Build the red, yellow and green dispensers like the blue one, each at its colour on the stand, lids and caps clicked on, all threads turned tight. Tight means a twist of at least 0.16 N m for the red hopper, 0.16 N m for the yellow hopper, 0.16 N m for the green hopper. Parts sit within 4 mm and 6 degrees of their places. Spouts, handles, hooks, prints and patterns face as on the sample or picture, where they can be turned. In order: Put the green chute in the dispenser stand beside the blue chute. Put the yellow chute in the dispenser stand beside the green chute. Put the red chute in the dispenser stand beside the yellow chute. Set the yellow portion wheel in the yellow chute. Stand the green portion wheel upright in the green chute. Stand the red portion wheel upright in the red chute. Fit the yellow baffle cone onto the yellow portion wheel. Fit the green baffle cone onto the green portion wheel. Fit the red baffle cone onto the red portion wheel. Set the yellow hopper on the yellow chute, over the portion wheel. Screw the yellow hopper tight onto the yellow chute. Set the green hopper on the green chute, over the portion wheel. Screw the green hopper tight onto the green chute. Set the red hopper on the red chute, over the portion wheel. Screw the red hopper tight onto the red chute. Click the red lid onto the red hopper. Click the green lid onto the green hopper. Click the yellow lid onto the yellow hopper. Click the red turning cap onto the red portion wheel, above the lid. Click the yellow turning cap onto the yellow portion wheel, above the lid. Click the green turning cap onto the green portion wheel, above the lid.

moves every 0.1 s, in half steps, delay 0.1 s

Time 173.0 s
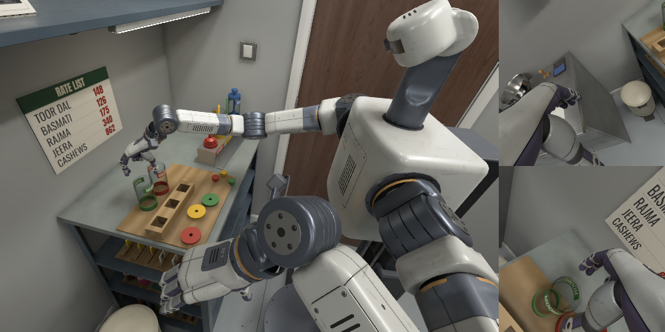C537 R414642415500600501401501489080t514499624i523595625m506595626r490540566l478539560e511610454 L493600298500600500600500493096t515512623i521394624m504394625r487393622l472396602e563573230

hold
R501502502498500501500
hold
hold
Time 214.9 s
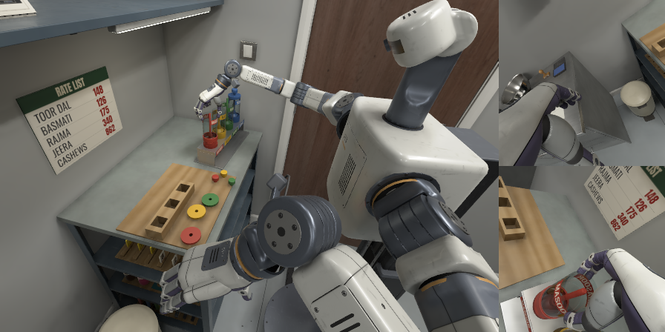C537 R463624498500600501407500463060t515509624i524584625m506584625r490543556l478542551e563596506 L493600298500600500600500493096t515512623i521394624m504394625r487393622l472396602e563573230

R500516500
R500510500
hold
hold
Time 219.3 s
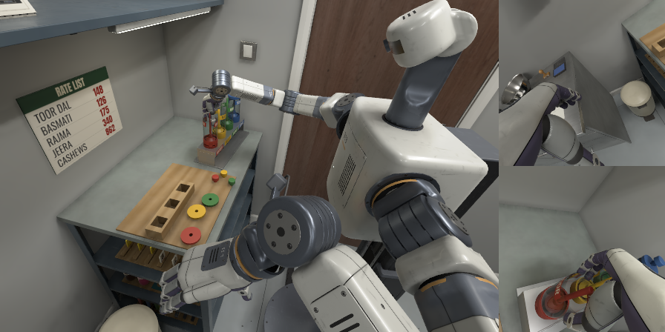C537 R463627498500600500455500589060t515508625i524583625m506583625r490543556l478541551e551602500 L493600298500600500600500493096t515512623i521394624m504394625r487393622l472396602e563573230

Rt501510500i500495500m500495500r499500500
R499500498500498500500t500501500i500499500m500499500r500499500
Rt500498500i500502500m500502500
R502500499500498500500t500496500i500504500m500504500
R503500501500478500500t500494500i500508500m500507500r500499502l500499501
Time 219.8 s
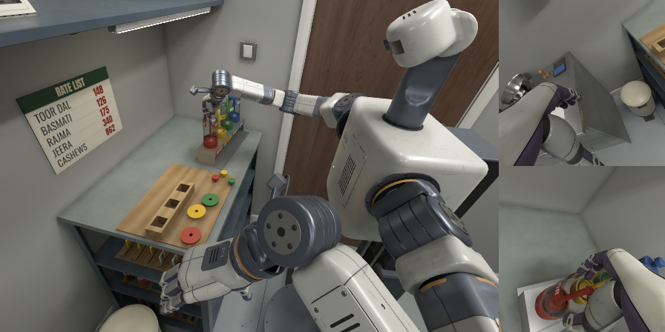C537 R463627498500600500454500589065t515506625i524585625m506586625r490542556l478541551e551602500 L493600298500600500600500493096t515512623i521394624m504394625r487393622l472396602e563573230

R500500500498454501500i500508500m500506500r500499504l500499503
R501500502497426499500t500498500i500505500r500497505
R501500502500406500500i500501500r500499506l501499506
R501500502500396500500l501500504
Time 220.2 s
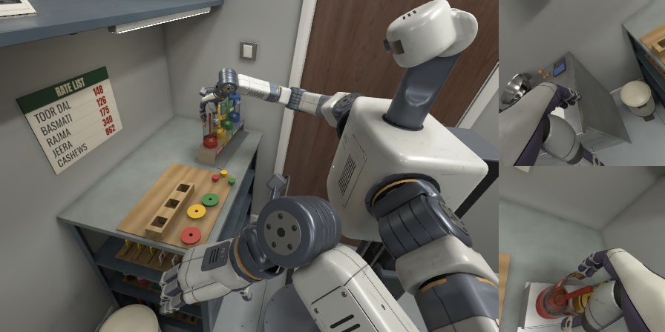C537 R463627498501600500418501557075t515501625i524592625m506591625r490540561l478540555e562598505 L493600298500600500600500493096t515512623i521394624m504394625r487393622l472396602e563573230

R500500500498396501500r500501503l500500503
R500500500498400501500r500500502l500500502
R498498501499402503500r500500502
R498500501498402501500r500500502
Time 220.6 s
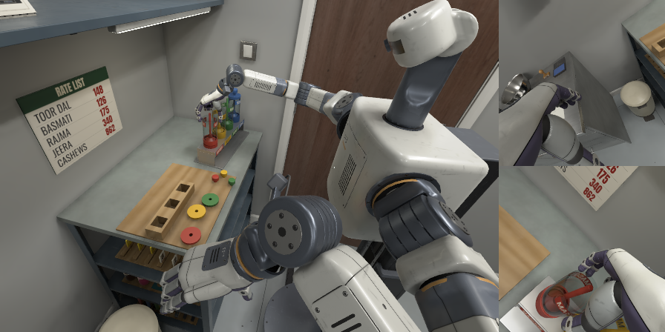C537 R463627498501600500401501488075t515502625i524592625m506591625r490540565l478540558e567595507 L493600298500600500600500493096t515512623i521394624m504394625r487393622l472396602e563573230

R498500501498402501500
R500500500498398501500l501499501
R499500498498396501500t500501500i500498500m500498500
R499500498501408502500t500504500i500495500m500495500
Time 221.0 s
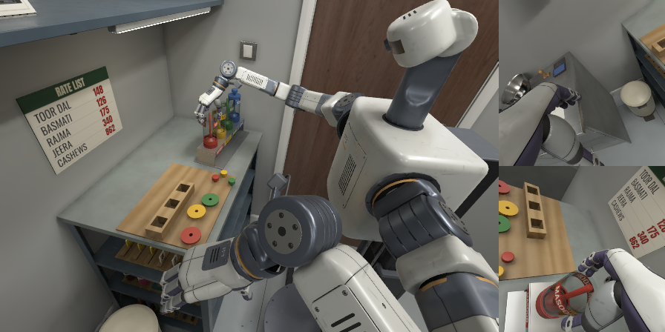C537 R463627498500600499433500426074t515502625i524591625m506591625r490540566l479539559e553599502 L493600298500600500600500493096t515512623i521394624m504394625r487393622l472396602e563573230

R499500498501426502500
R500500500502454499500t500504500i500495500m500495500
R502498499t500504500i500495500m500495500
R503498501500496500500t499504500i500495500m500495500
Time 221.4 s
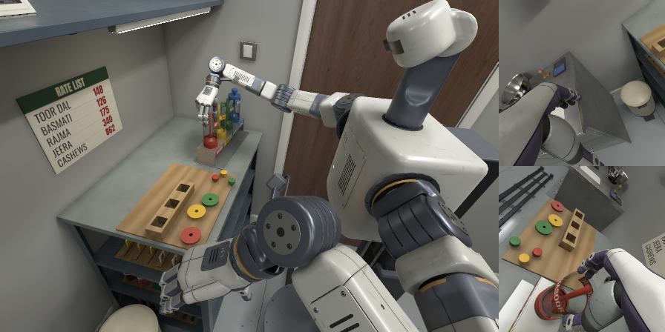C537 R463627498500600499464499407064t516506625i524585625m506585625r490540566l479539560e542597497 L493600298500600500600500493096t515512623i521394624m504394625r487393622l472396602e563573230

R501500502t499499500i500495500m500495500
R499500503500518500500t500501500i499499500m500499500
R498500501502542499500t501509500i499497500m500497499r500500499l500500499
R501502502502572499500t502518499i499495500m500495499r500500497l500500497
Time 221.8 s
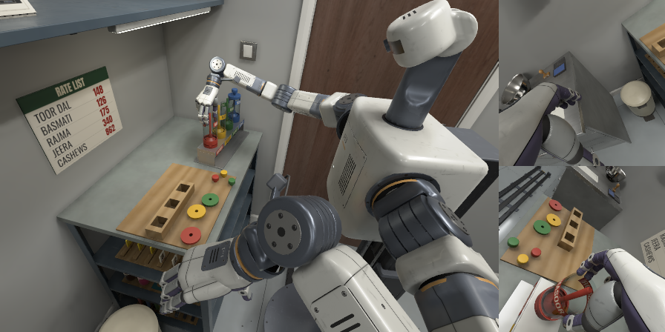C537 R463627498500600500452500412062t515506625i524583625m506584625r490540566l479539559e546598499 L493600298500600500600500493096t515512623i521394624m504394625r487393622l472396602e563573230

R503502501500594500500t502519499i499492500m500492499l501500497e594498542
R503500501500604500500t501518498i499490499m500490498r500500497
R501500502500604500500r500500497l501501497
R499502498500602500500m500489498
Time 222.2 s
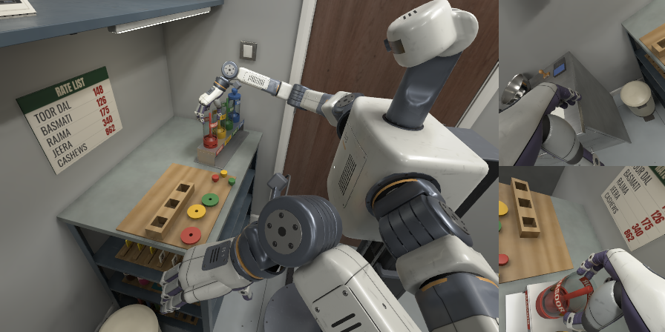C537 R463627498501600500407501464060t515508624i524583625m506583625r490540562l480539556e564596506 L493600298500600500600500493096t515512623i521394624m504394625r487393622l472396602e563573230

R499502498501600502500t501518499m500490499r500500497
R502500499501600502500r500500497l500500498e506502501
R502502499500604500500
R500502500499610498500
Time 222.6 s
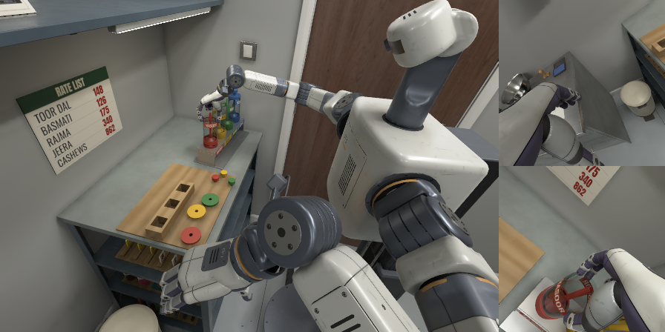C537 R463627498500600500406500534060t515508625i524582625m506583625r490540559l479540553e566596507 L493600298500600500600500493096t515512623i521394624m504394625r487393622l472396602e563573230

R498502501499612498500r500501498l500501498
R497502499501606497500
R499502498501588497500
R501500497501566497500r499501499l500501499
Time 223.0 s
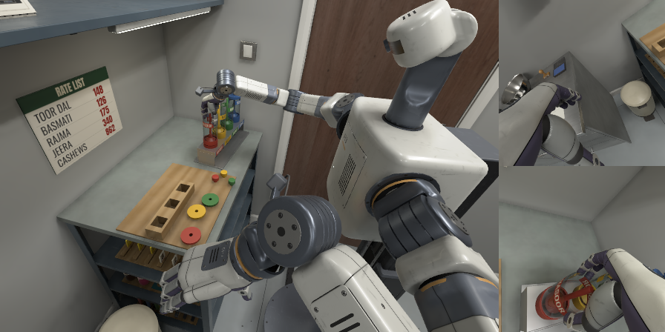C537 R463627498499600499453500588060t515508625i524582625m506583625r491541557l479541551e552603500 L493600298500600500600500493096t515512623i521394624m504394625r487393622l472396602e563573230

R502500499501534497500
hold
Rr500502499
R502500499500500500500
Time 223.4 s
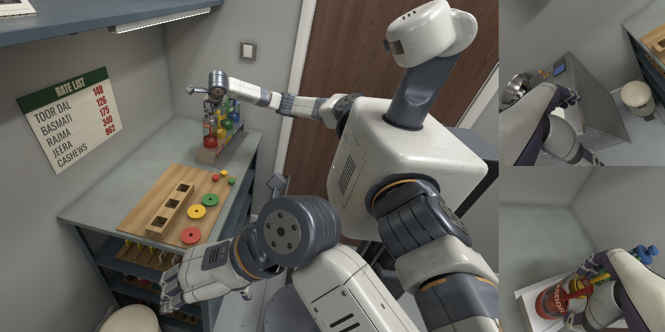C537 R463627498500600500467500594060t515508625i524582625m506583625r490542556l478541551e548604498 L493600298500600500600500493096t515512623i521394624m504394625r487393622l472396602e563573230

hold
hold
R500500500t501512500i500494500m500494499
R500500500500498500500t500503500i500499500m500498500
Rt500499500i500502500m500502500
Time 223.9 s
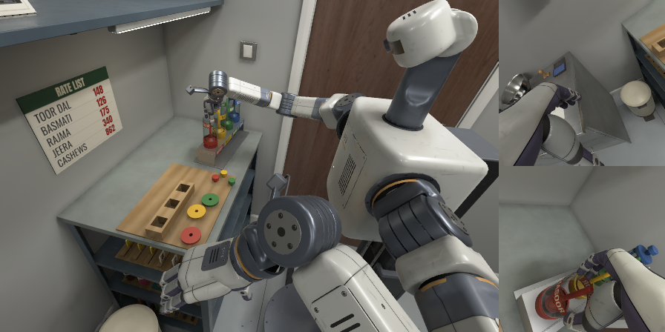C537 R463627498500600500466500594061t515507625i524583625m506583625r490543556l478541551e548604498 L493600298500600500600500493096t515512623i521394624m504394625r487393622l472396602e563573230

R500500500499498498500t500497500i500504500m500504500
R500500500499480498500t500494500i500508500m500508500r500499501l500500501
R500500500500456500500t500494500i500508500m500508500r500498504l500499503
R501500502498430501500t500497500i500505500m500504500r500499503
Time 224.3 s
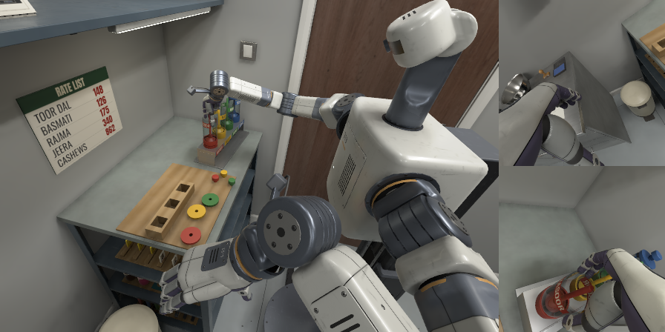C537 R463627498501600500453500588073t515502625i524590625m506591625r490542557l478541552e551603500 L493600298500600500600500493096t515512623i521394624m504394625r487393622l472396602e563573230

R503500501498412501500i500501500r500498506l501498506e572466538
R503500501498404501500t500501500r500499504l500499504
R500500500498400501500
R499500498499400503500r500500502l500500502
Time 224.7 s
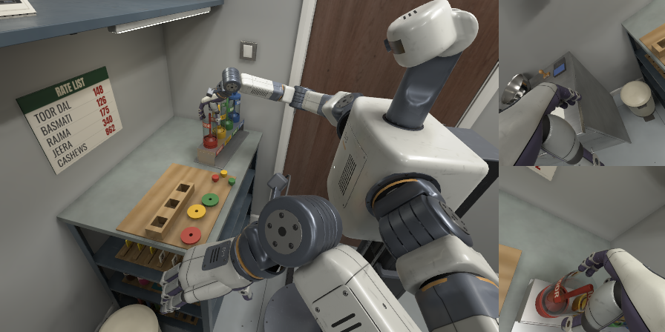C537 R463628498501600500408501540075t515502625i524592625m506592625r490540563l478539557e565597506 L493600298500600500600500493096t515512623i521394624m504394625r487393622l472396602e563573230

R498498501499400503500r500500502
R499500503498402501500r500500502l501500502
R498498501498402501500r500500502
R499500498498400501500
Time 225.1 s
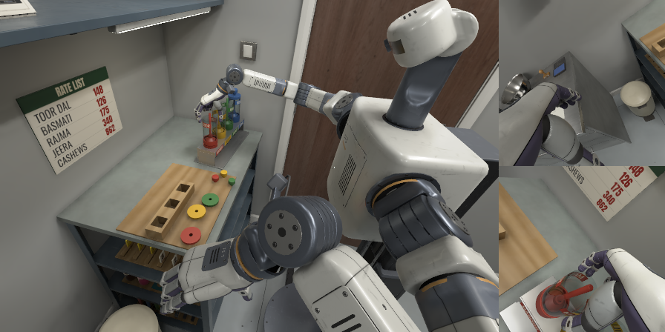C537 R463627498501600500404501471075t515502625i524592625m506592625r490540565l479539559e565596507 L493600298500600500600500493096t515512623i521394624m504394625r487393622l472396602e563573230

R497500499498400501500
R498500501501400502500
R499502498501404502500t500504500i500495500m500495500
R501500497501418502500
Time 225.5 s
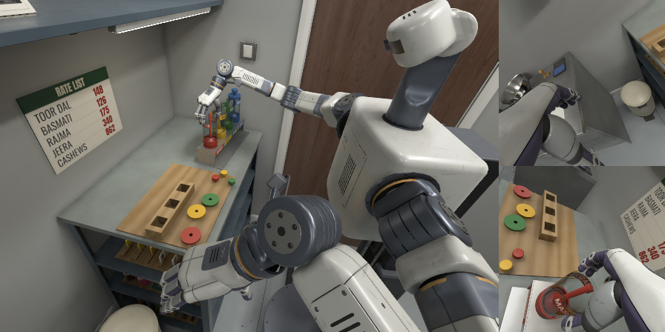C537 R463627498500600499446499416073t515502625i524591625m506591625r490540566l479539559e548599500 L493600298500600500600500493096t515512623i521394624m504394625r487393622l472396602e563573230

R501500497500438500500i500495500m500495500
R501500502502466499500t500504500i500495500m500495500
R501500502i500495500m500495500
Rt500504500i500495500m500495500
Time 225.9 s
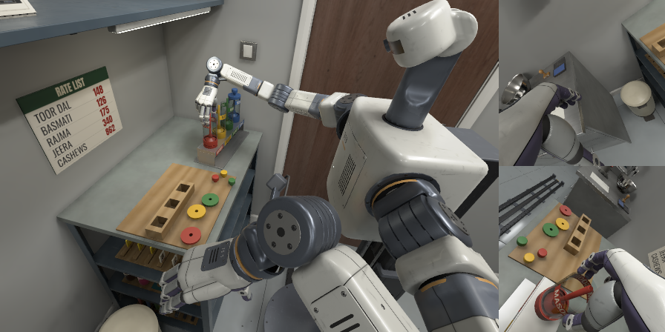C537 R463627498500600499473499404063t515506625i524584625m506585625r490540566l479539559e539596496 L493600298500600500600500493096t515512623i521394624m504394625r487393622l472396602e563573230

R501500502500504500500t500502500i499499500m500499500
R501500502500524500500t500509500i499496500m500497499r500500499l500500499
R500500500500550500500t501516500i499493500m500493499r500500497l500500497
R501502502502580499500t501518499i499492500m500492499e586514540
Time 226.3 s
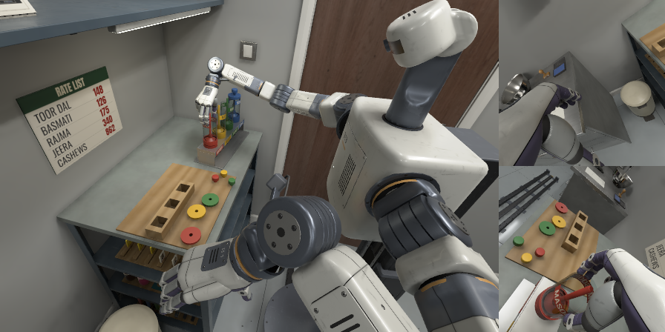C537 R463627498500600500457500410061t515507625i524583625m506584625r490540565l479539558e545598498 L493600298500600500600500493096t515512623i521394624m504394625r487393622l472396602e563573230

R501500502500600500500t501518498i499491499m500491498r500500497
R501500502500606500500i499490499r500500497l501501498
R500502500500604500500m500490498l501501498
R500500500500600500500r500500497l501501498
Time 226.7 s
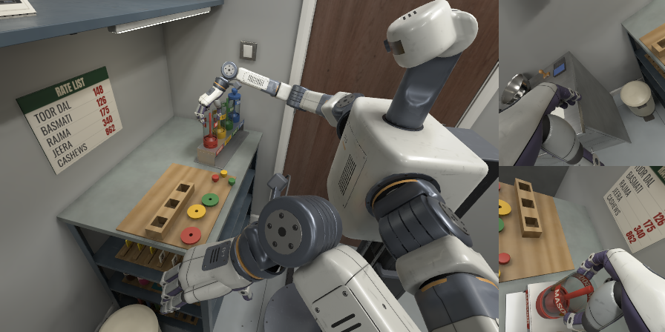C537 R463628498501600500408501460060t515508624i524583625m506583625r490540561l479540555e563597506 L493600298500600500600500493096t515512623i521394624m504394625r487393622l472396602e563573230

R502500499500598500500t502517499m500491499r500500497l500500498
R500500500500600500500
R500500500500604500500r500501498l500500498
R500502500502606499500
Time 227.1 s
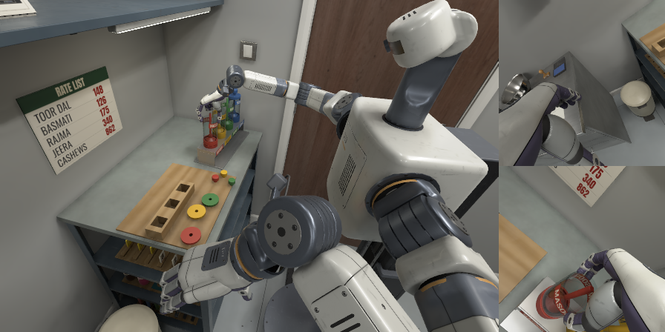C537 R463628498500600499405500530060t515508624i524583625m506583625r491540558l479540553e567596507 L493600298500600500600500493096t515512623i521394624m504394625r487393622l472396602e563573230

R500502500502610499500
R499500498501604497500r499501499l500501499
R499500498501586497500
R499500498501560497500
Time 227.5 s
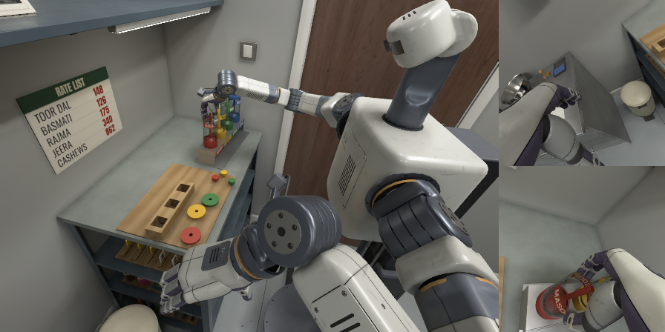C537 R463628498499600500447500585060t515508624i524583625m506583625r490542557l478541552e554602501 L493600298500600500600500493096t515512623i521394624m504394625r487393622l472396602e563573230

Rr500501499
R502500499499508498500
hold
hold
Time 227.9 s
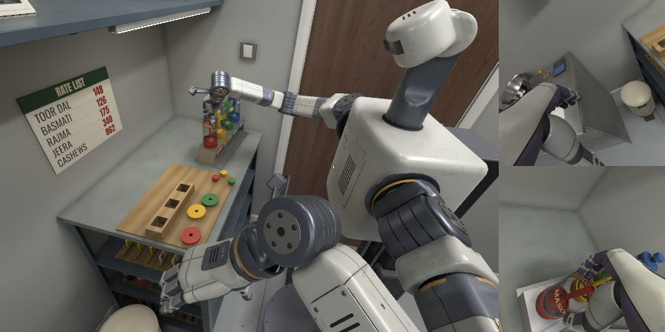C537 R463628498500600500459500591060t515508624i524583625m506583625r490542556l478541551e550604499 L493600298500600500600500493096t515512623i521394624m504394625r487393622l472396602e563573230

Rt501510500i500495500m500495500
R500498500500498500500t500501500i500499500m500499500
Rt500498500i500502500m500502500
R502500499500496500500t500496500i500504500m500504500
R502500499500478500500t500494500i500508500m500508500r500499502l500499502
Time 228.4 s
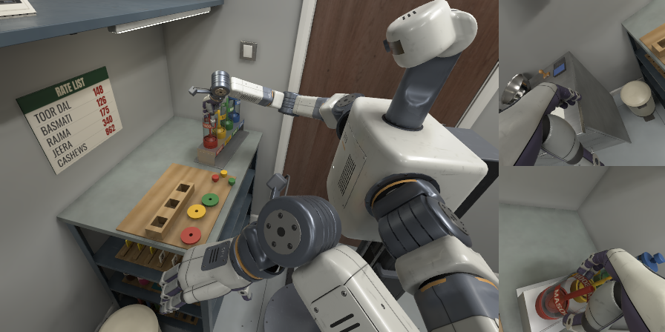C537 R463628498500600500457500590065t515506624i524585625m506586625r490542556l478541551e550603499 L493600298500600500600500493096t515512623i521394624m504394625r487393622l472396602e563573230

R500500500500452500500t500495500r500499504
R501500502500422500500t500498500m500504500l500498505
R501500502500402500500i500501500r500499506l500499503
R501500502498394501500
